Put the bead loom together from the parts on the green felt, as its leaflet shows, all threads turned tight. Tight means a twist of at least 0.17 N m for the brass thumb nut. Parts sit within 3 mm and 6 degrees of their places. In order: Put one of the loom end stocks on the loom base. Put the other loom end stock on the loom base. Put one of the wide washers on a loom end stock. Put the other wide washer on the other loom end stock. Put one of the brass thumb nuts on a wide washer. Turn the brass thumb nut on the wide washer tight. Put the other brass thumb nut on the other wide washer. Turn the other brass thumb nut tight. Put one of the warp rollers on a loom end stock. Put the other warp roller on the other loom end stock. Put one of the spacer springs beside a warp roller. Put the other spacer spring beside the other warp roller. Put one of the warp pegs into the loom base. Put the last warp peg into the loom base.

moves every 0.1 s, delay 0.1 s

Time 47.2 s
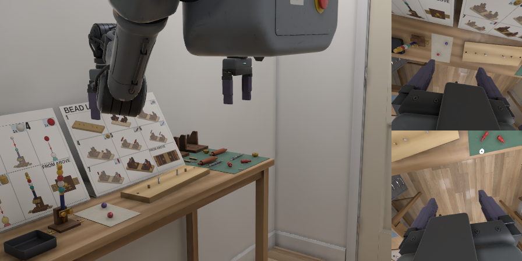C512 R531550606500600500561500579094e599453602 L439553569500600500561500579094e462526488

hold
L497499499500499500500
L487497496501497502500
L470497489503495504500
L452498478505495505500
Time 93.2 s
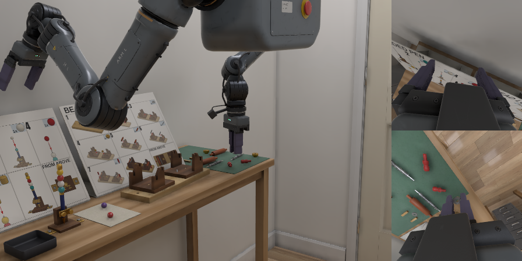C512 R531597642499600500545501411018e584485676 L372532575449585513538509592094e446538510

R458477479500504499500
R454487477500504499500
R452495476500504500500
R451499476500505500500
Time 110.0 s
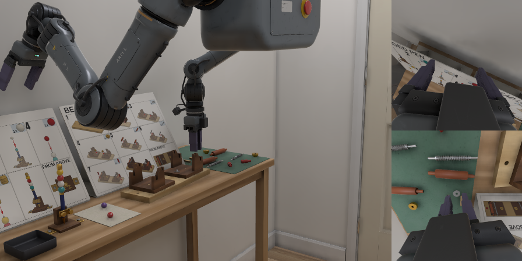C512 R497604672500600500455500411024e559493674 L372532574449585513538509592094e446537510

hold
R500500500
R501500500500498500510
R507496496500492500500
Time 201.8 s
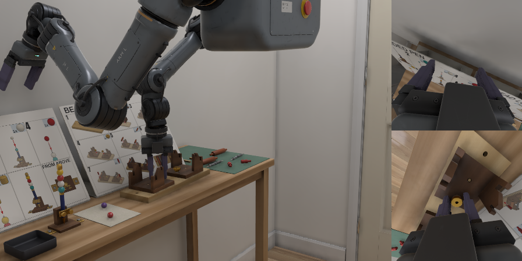C512 R468607597500600500403500475031e506495644 L372532575449585513538509592094e446537510

R499499500500446500500e492488495
R500499500500446500500e499497500
R501500500500446500500e500500500
R500500501500446500500e500499500
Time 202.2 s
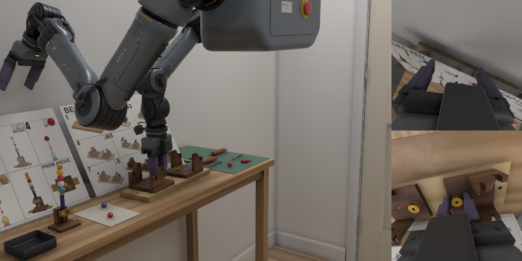C512 R469607597500600500453501411031e503490642 L372532574449585513538509592094e446538510

R499500500499446500500e501501501
R500501500499446500500e502502502
R500500500500446500500e499499499
R500499500500445500500e498496499
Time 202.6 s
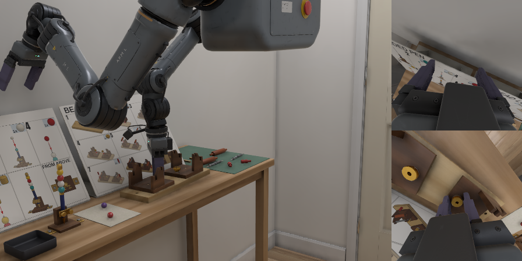C512 R469607597500600500534500406031e503490643 L372532575449585513538509592094e446538510

R499500500500445500500e500499500
R500501501500446500500e500500500
R500500501500446500500e500500500
R500500500500446500500e501501501
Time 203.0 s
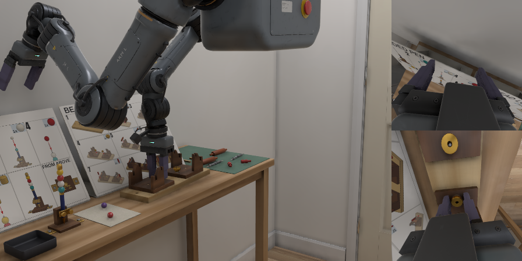C512 R468607597500600500592500462031e503489642 L372532575449585513538509592094e446537510

R500500500500446500500
R500500500500449500500
R499499500500468500500
hold
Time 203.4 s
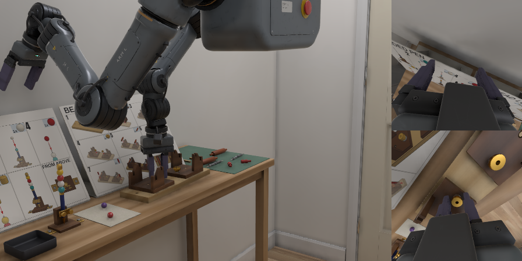C512 R468607597500600500593500536031e501486641 L372532575449585513538509592094e446537510

hold
R500500500500500500469
hold
hold
hold
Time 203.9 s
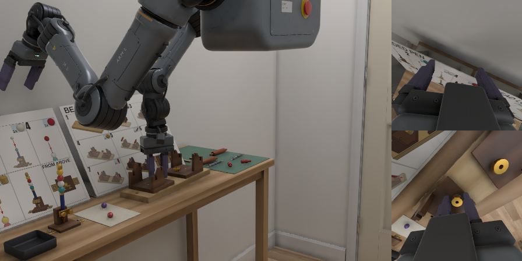C512 R468607597500600500592500540031e500485640 L372532574449585513538509592094e446537510

hold
hold
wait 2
R500500500500522500500
R500500500500544500500
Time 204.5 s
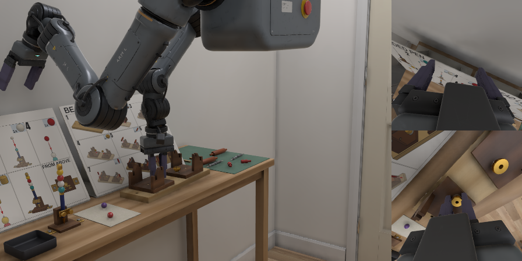C512 R468607597500600500592500540023e500485640 L372532575449585513538509592094e446537510

R500500500500551500500
R500500500500551500500
R500500500500552500500
R500500500500552500500
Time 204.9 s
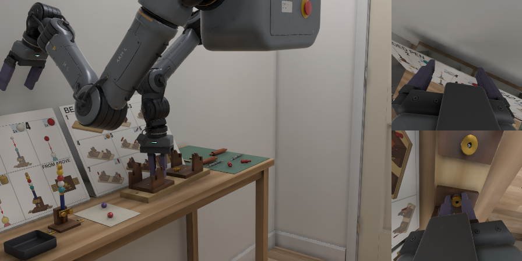C512 R468607597500600501595500469023e505493643 L372532574449585513538509592094e446537510

R500500499500551501500
R500500499500551501500
R500500499500551500500
R500500499500551500500
